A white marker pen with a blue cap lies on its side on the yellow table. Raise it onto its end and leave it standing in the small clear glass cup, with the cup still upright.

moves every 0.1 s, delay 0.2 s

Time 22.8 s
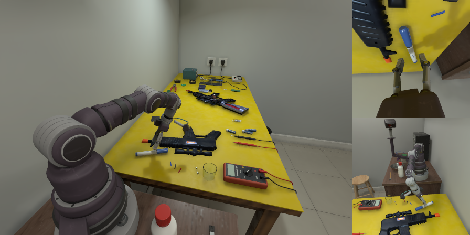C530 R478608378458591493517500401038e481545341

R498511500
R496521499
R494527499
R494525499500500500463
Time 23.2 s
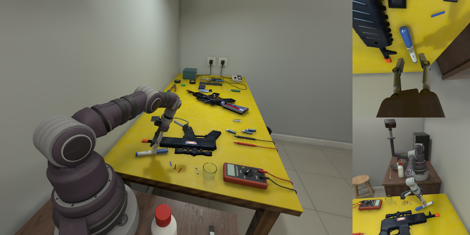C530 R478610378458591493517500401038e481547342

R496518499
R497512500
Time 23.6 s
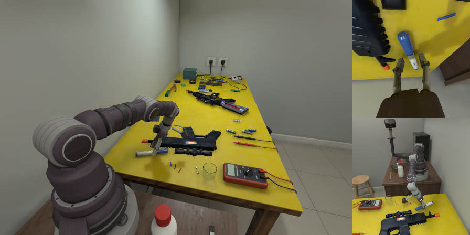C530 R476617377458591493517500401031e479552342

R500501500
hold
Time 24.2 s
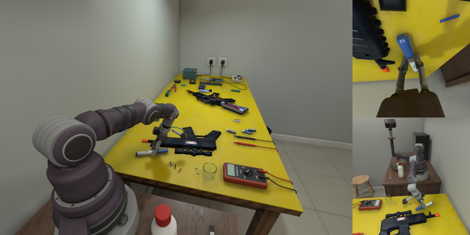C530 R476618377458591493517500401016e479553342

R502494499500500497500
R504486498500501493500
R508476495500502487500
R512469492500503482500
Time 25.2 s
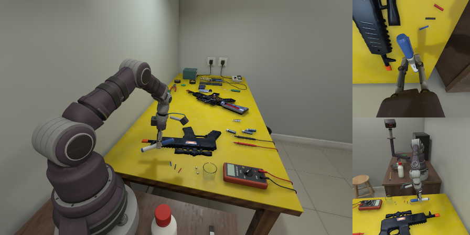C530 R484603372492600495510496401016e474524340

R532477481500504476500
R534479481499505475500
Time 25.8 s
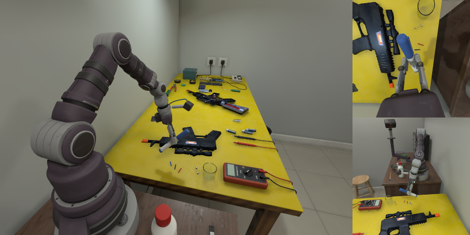C530 R500592363532595494501493400016e466514337

R534490480500504475500
R533493481500504475500
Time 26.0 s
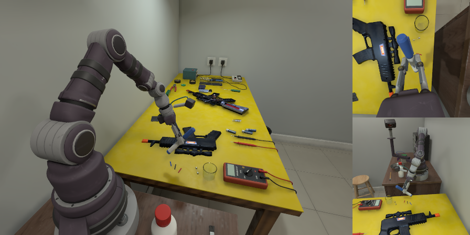C530 R505590360545589493498493400016e464514337

R531495482500504475500
R529497483500504475500
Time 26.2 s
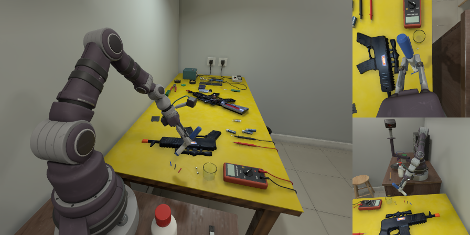C530 R511588357556582492494494400016e463515338

R527499483500504475500
R524502484501504475500
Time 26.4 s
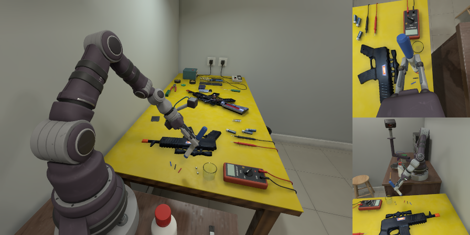C530 R516587354567574490491495401016e462517340

R521504485501504475500
R517506488501504476500
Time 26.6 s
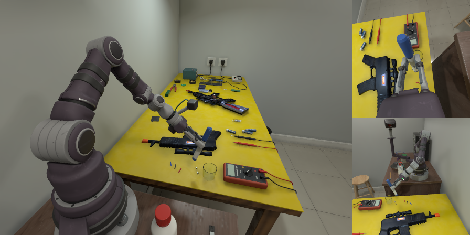C530 R521587351576564488488496401016e462521342

R511504492500503483500
hold
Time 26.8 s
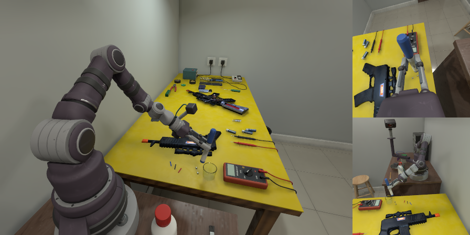C530 R524588348584552487485498401016e461527345

hold
hold
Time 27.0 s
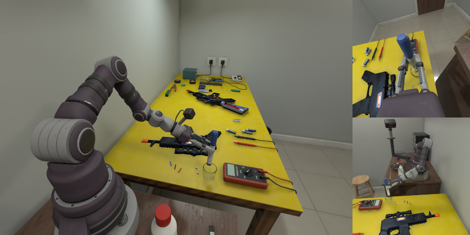C530 R526589347589543485484500401016e460531347

hold
R500506500
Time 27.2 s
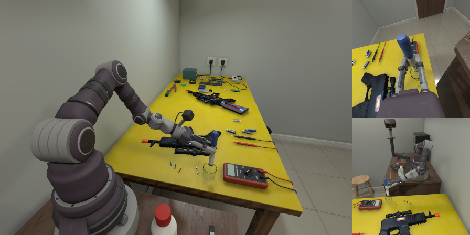C530 R526589347589542485484500401016e460531347

R500512500
R499519500
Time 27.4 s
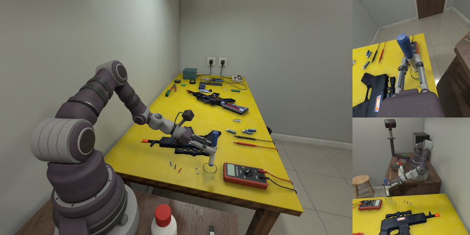C530 R526589347589542485483500401016e460531347

R499523500
R499526501
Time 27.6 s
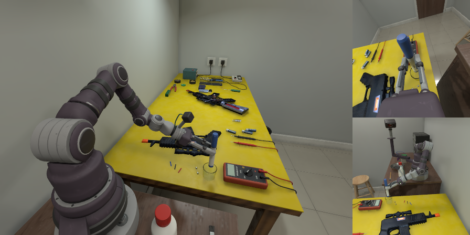C530 R526592347589542485483500401016e461534348

R500526500
R500523500
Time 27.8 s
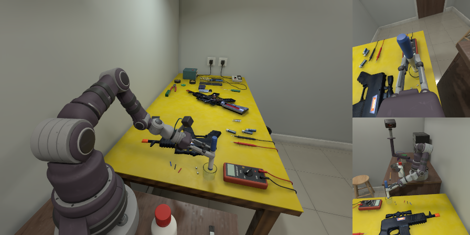C530 R526596347589542485483500401016e461537348

R500519500
R499514500
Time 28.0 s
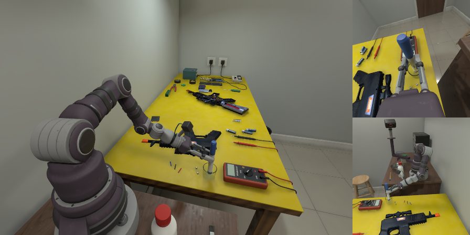C530 R526600347589542485483500401016e461541349

R499509500
R500505500
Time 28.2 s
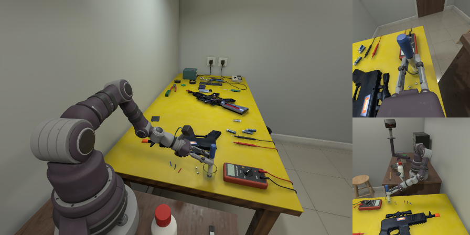C530 R526602347589542485483500401016e462544349

hold
hold
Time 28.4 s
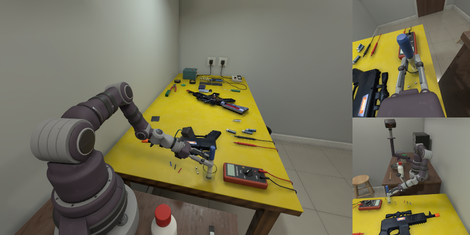C530 R526603347589542485483500401016e462545349

hold
R500500500
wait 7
R500500500500500500516
hold
hold
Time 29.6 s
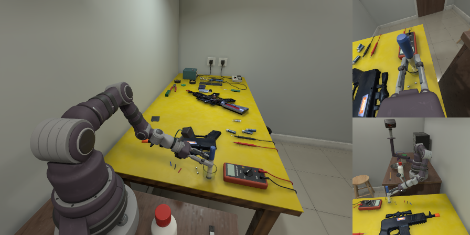C530 R526603347589542485483500401016e462544349

hold
hold
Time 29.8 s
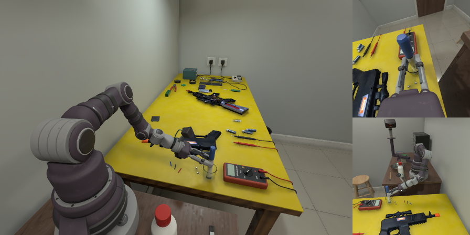C530 R526603347589542485483500401020e462545349

hold
R500500500500500500515
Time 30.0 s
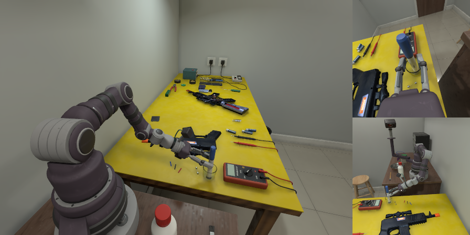C530 R526603347589542485483500401032e462545349

R493497501
R482492503
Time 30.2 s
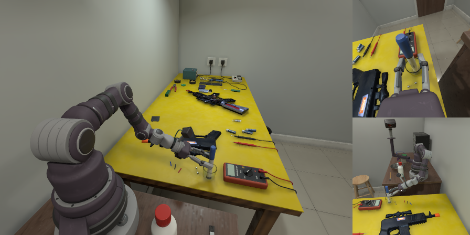C530 R526603347589542485483500401033e462545349

R469481505
R459468507e481464497
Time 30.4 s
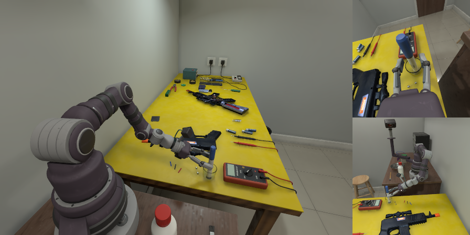C530 R525603347589542485483500401046e460543349

R458458506e486456492
R462454506e493454488
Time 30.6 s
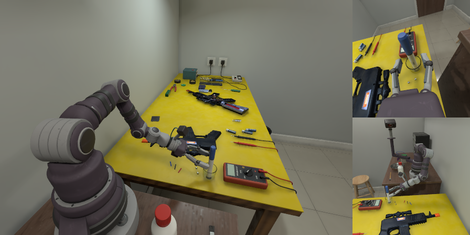C530 R520600348589542485484500401047e457539349

R474462504500500500500e497465489
R485476503e499479492
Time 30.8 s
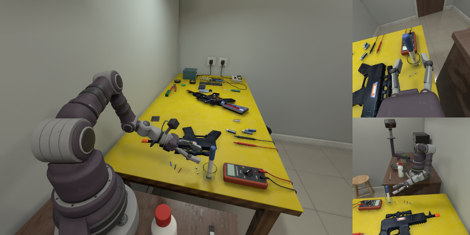C530 R512593349589543485484500401047e455531347

hold
hold
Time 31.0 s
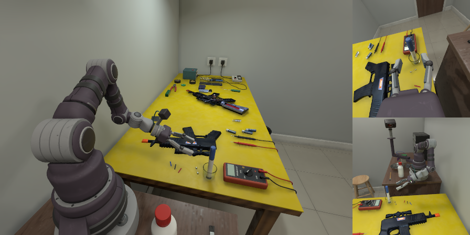C530 R508587350589543485484500401047e455526345

hold
hold
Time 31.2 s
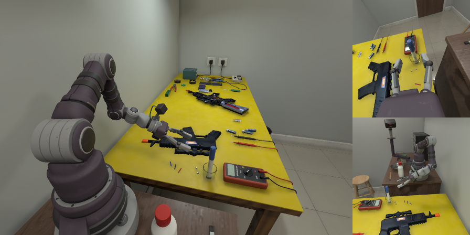C530 R507585350589543485484500401047e455526345

hold
hold
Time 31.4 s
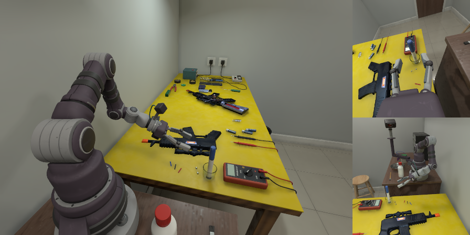C530 R507585350589543485484500401047e455526345

hold
hold
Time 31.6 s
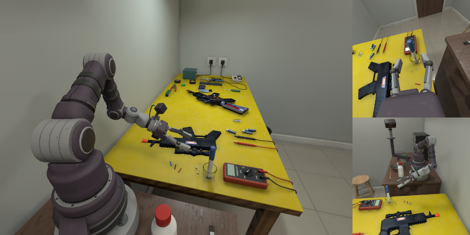C530 R507585350589543485484500401047e455526345

hold
hold
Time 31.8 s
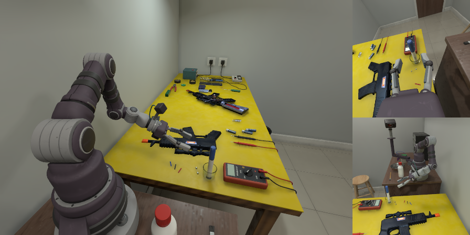C530 R507585350589543485483500401047e455526345

hold
hold
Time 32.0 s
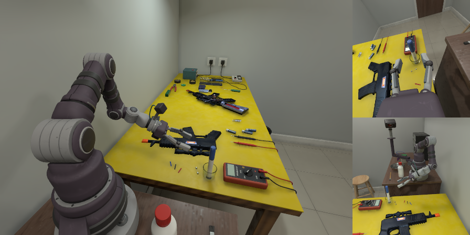C530 R507585350589543485483500401047e455526345

done
